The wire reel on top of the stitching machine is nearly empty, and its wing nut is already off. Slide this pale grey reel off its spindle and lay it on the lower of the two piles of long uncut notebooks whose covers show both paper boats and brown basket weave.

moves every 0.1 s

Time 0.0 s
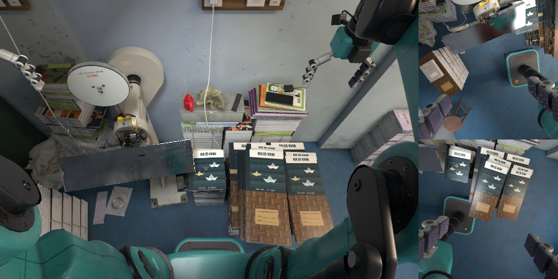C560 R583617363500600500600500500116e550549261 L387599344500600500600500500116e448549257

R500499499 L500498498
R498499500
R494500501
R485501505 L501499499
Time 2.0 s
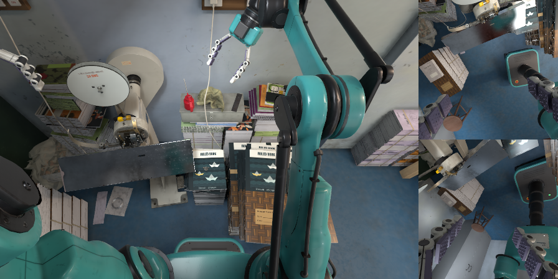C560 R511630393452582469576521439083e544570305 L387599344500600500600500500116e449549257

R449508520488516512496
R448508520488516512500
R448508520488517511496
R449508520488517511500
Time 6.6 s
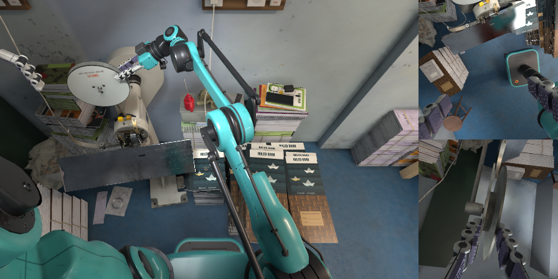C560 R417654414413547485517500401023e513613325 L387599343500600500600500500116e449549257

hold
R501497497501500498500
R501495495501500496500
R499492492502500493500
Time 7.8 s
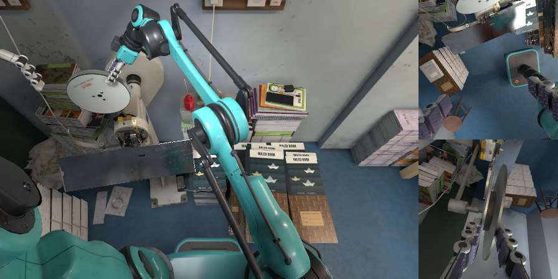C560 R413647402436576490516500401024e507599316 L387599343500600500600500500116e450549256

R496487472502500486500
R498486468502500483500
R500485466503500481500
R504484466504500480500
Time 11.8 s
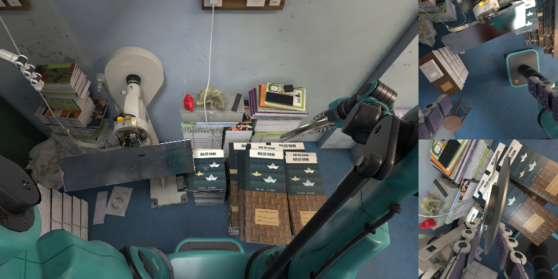C560 R603673368487594532529535411023e564555276 L387599344500600500600500500116e448549257

R562515490508498501500
R562515490507498501500
R562515489507497501500
R561515489506498500500
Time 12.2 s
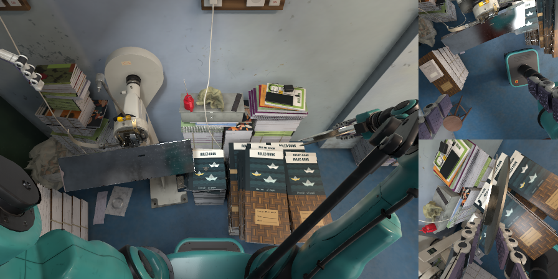C560 R625680365483590540531543415023e577561281 L386599344500600500600500500116e448549257

R559515490506499500500
R551512491
R541509493503499500500
R528504494
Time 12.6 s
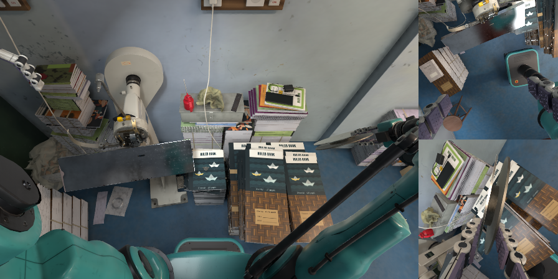C560 R641685363482589542532546417023e589569283 L386599344500600500600500500116e447549257

R517501496502500499500
R508498497
hold
hold
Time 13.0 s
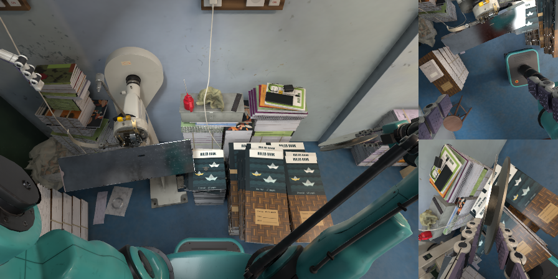C560 R647687362483589543532546417023e592571283 L386599344500600500600500500116e447549257

hold
R499496498502500500500
hold
R498496498 L498500498
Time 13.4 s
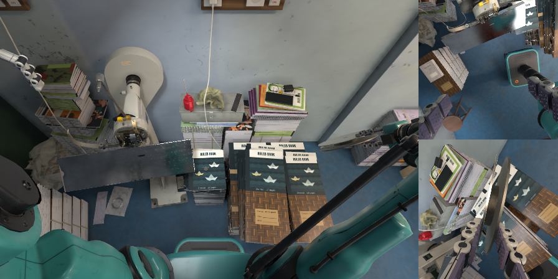C560 R647687362483589543532546417023e592571283 L386599344500600500600500500116e447549257

R498498498502500500500 L498502498
R498502499e500507500 L498506498e499507502
R499506499e500512500 L498509498e499512502
R499510499e499516500 L498513498e499517502
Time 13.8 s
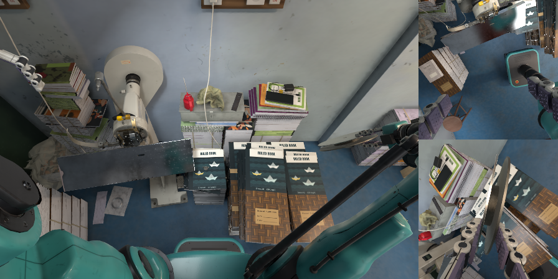C560 R647687362483588543532547418023e592571283 L386599344500600500600500500116e448548257

R499513498e499518500 L498516498e499519502
R498517498e500522500 L498521498e499522502
R498521498e500525500 L498524498e499525501
R498524498e501527501 L498527498e499526501
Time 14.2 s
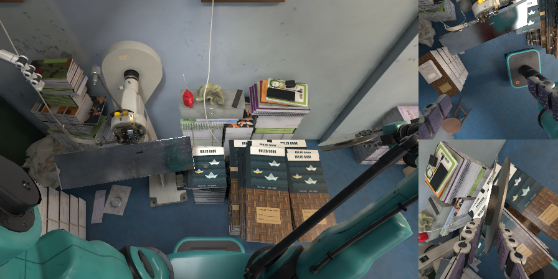C560 R647687362483588543532547418023e592571283 L386599344500600500600500500116e448549257

R499527498e503529502 L498530498e500526501
R499526498e502528502 L499530498e500526501
R499522499e501527501 L499526498e499526501
R499521499e500526500 L498525498e499526502
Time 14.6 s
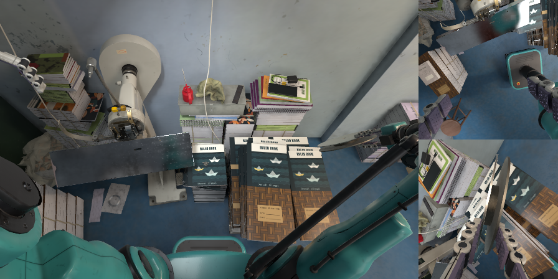C560 R647688362483588543532547418023e593572284 L387601344500600500600500500116e448549257

R499521498e500526500 L498524498e499526502
R499521498e500526500 L498525498e499526502
R499521498e500526500 L498525499e499526502
R499522499e500526501 L498525499e499526502
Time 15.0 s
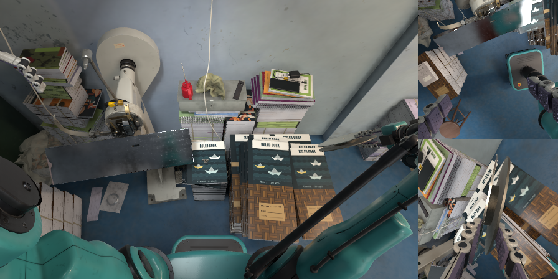C560 R647688362483588543532547418023e593571284 L386601344500600500600500500116e448547257

R499521499e500525500 L498524498e499525502
R499519499e500524500 L498523498e499525501
R499520498e500525500 L498524498e499525501
R499520498e500525500 L498524498e499526502
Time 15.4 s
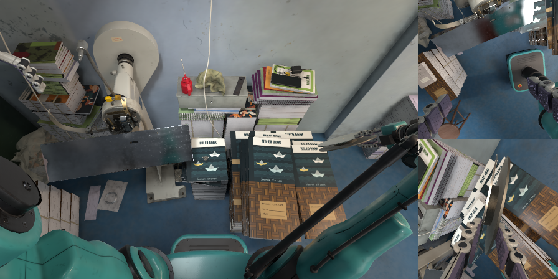C560 R647688362483588543532547418023e593572284 L386601344500600500600500500116e448549257

R499522498e500526500 L499525498e499526501
R499521498e500525500 L499524498e499526501
R499520498e500525500 L499523498e499525502
R499521498e500525500 L498524499e499525502
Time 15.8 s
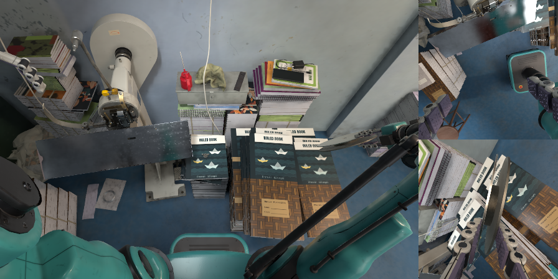C560 R647688362483588543532547418023e593571284 L387601344500600500600500500116e448547257

R498521499e500525501 L498525499e499525502
R498521499e500525501 L498524499e499525502
R499520499e500525500 L498523498e499525501
R499520498e500525500 L498524498e499525501
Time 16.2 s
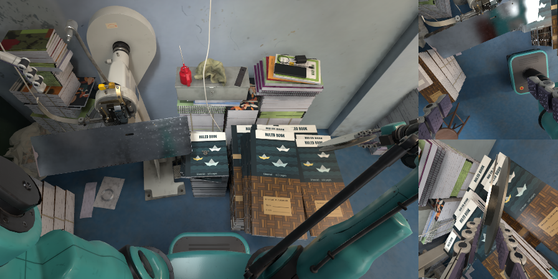C560 R647689362483588543532547418023e593571284 L386601344500600500600500500116e448547257

R499520498e500525500 L499524498e499525501
R499521498e500525500 L499525498e499525501
R499520499e500525500 L499523498e499525501
R499521499e500525500 L498524498e499525502
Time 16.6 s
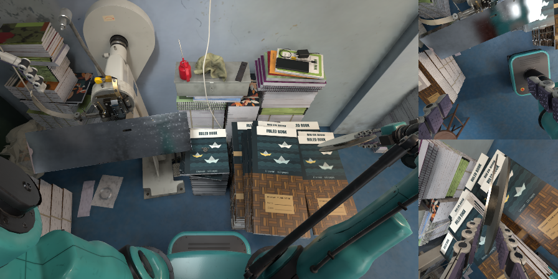C560 R647689362483588543532547418023e593571284 L387601344500600500600500500116e448547257

R499519499e500524500 L498523499e499525502
R499520499e500524500 L498523499e499525502
R499520499e500524500 L498523499e499525502
R499520498e500525500 L499523498e499525501
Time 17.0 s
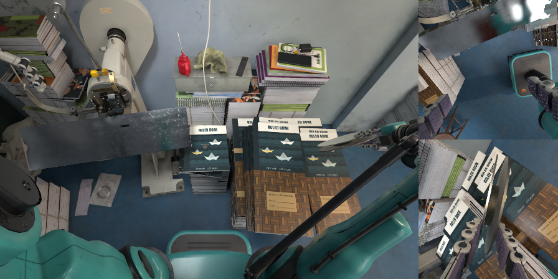C560 R647689362483588543532547418023e593571284 L386601344500600500600500500116e448548257

R499520498e500525500 L499524498e499526501
R499520498e500526500 L499524498e499526501
R499522499e500526500 L498525498e499526501
R499522499e501526501 L498525499e499525501
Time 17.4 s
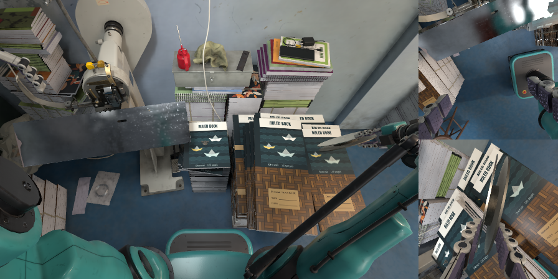C560 R647688362483588543532547418023e593571284 L386601344500600500600500500116e448547257

R499521499e500525500 L498524499e499525501
R499520499e500525500 L499524499e499525501
R499519499e500525500 L499523498e499525501
R500517499e499524499 L499521498e499526501
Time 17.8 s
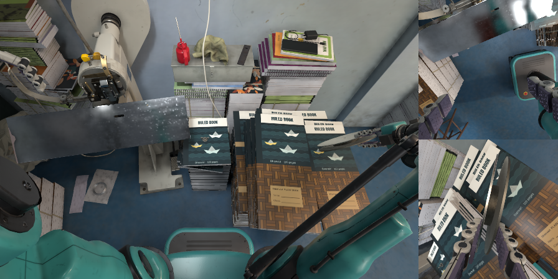C560 R647688362483588543532547418023e593572284 L386601344500600500600500500116e448549257

R500514498e498522498 L498518498e499525502
R499511498e498517498 L498514499e499520502
R499507498502500500500e500513500 L498510499e499513502
R499502499
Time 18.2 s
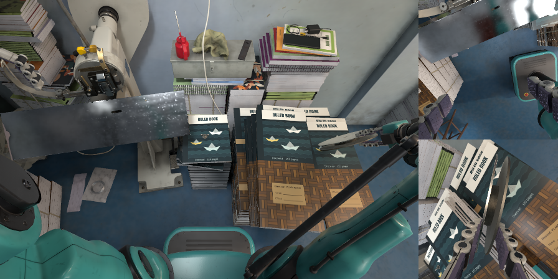C560 R647687362483588544532547418023e592571283 L386599344500600500600500500116e447549258

L499502498
R499497499
hold
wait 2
R500500498
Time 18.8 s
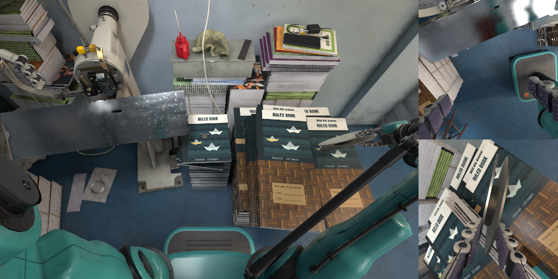C560 R647687362483588544532547418023e592571283 L386599344500600500600500500116e448549257

R501505497502501501500
R504512496502503504500
R507518495502504507500
R509521493503505508500
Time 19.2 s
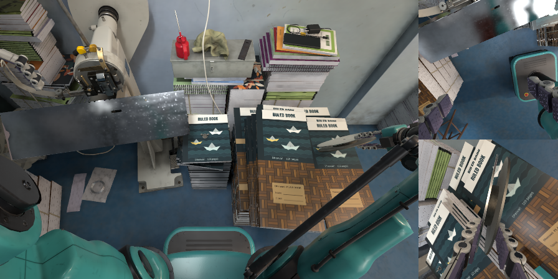C560 R648691362481587545529548418023e596575285 L386599344500600500600500500116e448549258

R510521490505506508500
R509517487506505508500
R509513484508504508500
R507512481511503506500
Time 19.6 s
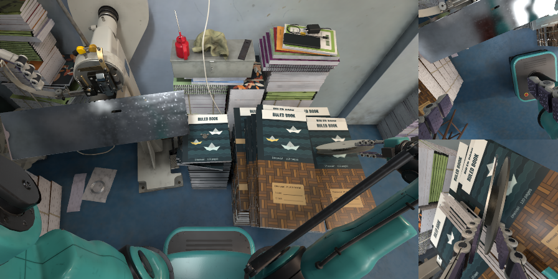C560 R651700358474582551517556419023e604583284 L386599344500600500600500500116e447549258

R506513478513502505500
R504516474516501504500
R504519471519500503500
R504523470521500503500 L499500499
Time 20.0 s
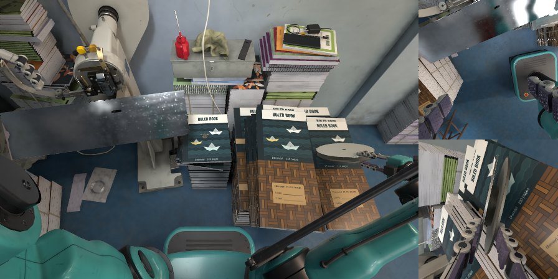C560 R653707350470569566512571431023e613591279 L386599344500600500600500500116e447549258

R505525471521500503500
R504526474520500504500
R503526477519500503500
R502523482517500503500
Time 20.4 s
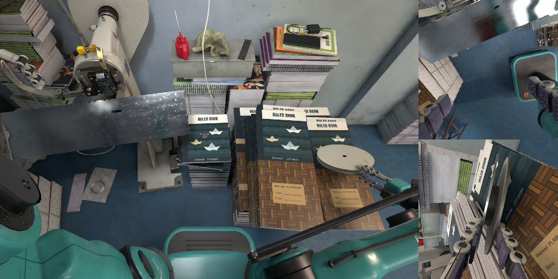C560 R655717341468549581508587451024e625609272 L386599344500600500600500500116e447549258

R501518486514500502500
R501512490510500502500
R500507494506500501532
R500502496
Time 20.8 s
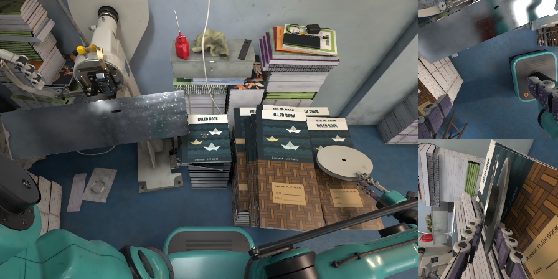C560 R656724337467539586507592461024e629621269 L386599344500600500600500500116e447549258

hold
hold
hold
hold
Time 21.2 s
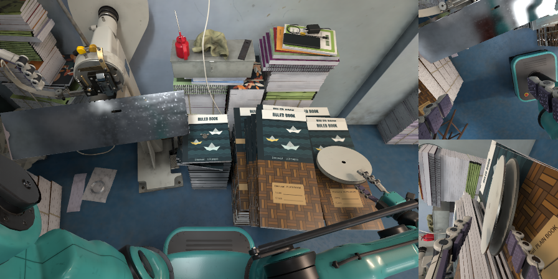C560 R656724337467537587506593463056e629622269 L386599344500600500600500500116e447549258

R499498499
R499500499499500500500
R500503499497500499500
R500508499493500498500
R500512498489500498500
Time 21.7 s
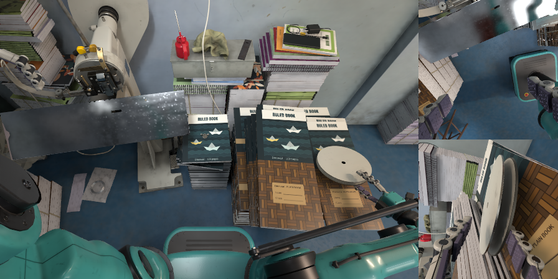C560 R656726336467540585507591460056e629622269 L386599344500600500600500500116e447549258

R499516498486500498500
R499519498485500497500
R499519499485500497500
R499517499486500497500
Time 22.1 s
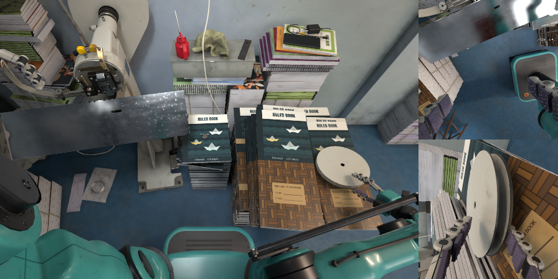C560 R656734336469556577510582444056e628620272 L386599344500600500600500500116e447549258

R500513499489500498500
R500508499493500499500
hold
R499499500
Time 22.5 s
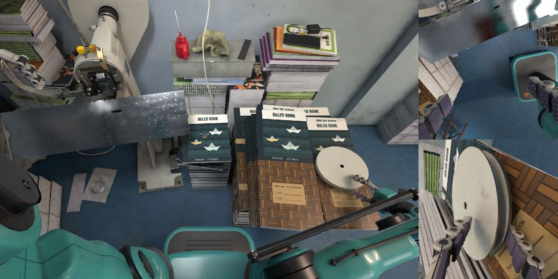C560 R656738336470564571511576436056e627619274 L386599344500600500600500500116e447549258

hold
hold
hold
hold
R500497496
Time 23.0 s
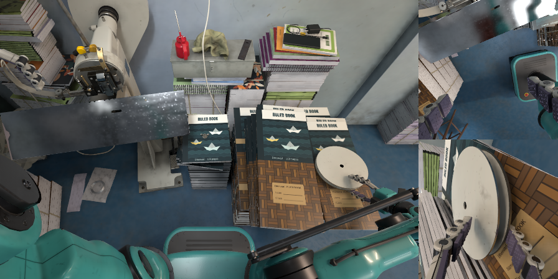C560 R656738336470564570511576436056e627619274 L386599344500600500600500500116e447549258

R501497492
R501497489
R502497487
R502497484
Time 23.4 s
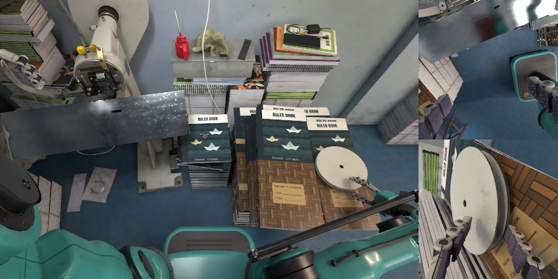C560 R656738333470564571511576436056e628619273 L386599344500600500600500500116e447549258

R503495482
R503485479
R503472478
R502456481
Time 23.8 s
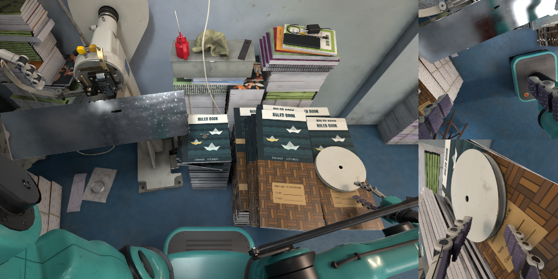C560 R658734326470564571511576436056e628615268 L386599344500600500600500500116e447549258

R501447486
R501447491
R501454493
R500466495500500500500
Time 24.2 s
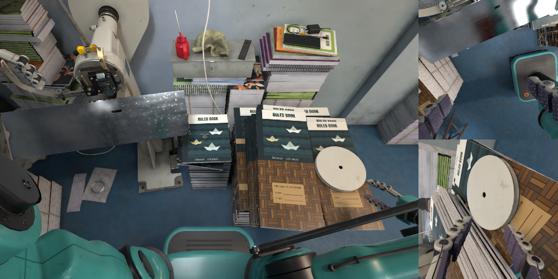C560 R659716322470564570511576436056e623599264 L386599344500600500600500500116e448549258

R500477497
hold
R500494499
hold
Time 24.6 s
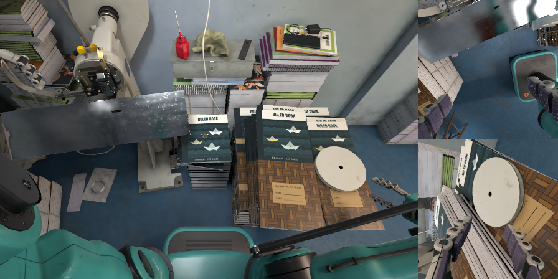C560 R659711321470565570511575435056e621594264 L387599344500600500600500500116e448549258

hold
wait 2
R499498500
R497498500
hold
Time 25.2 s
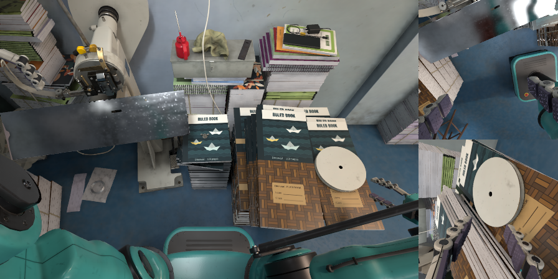C560 R658710321470564570511576436056e621594264 L386599344500600500600500500116e447549258

hold
R499498500
hold
hold
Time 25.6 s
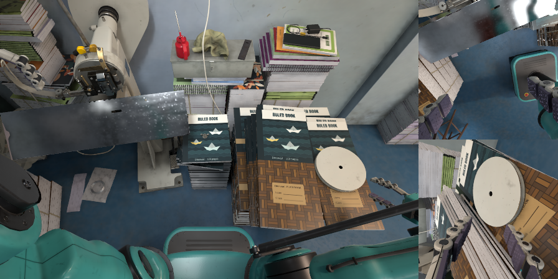C560 R658710321470564570511576436056e621594264 L386599344500600500600500500116e447549258

hold
hold
hold
hold
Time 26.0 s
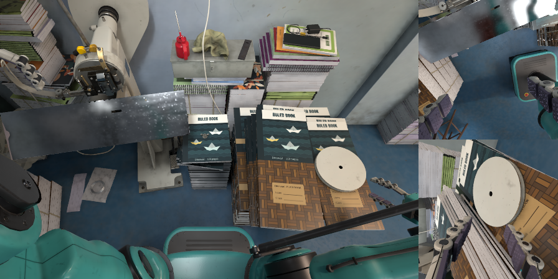C560 R658710322470564570511576436056e621594264 L386599344500600500600500500116e448549258

done
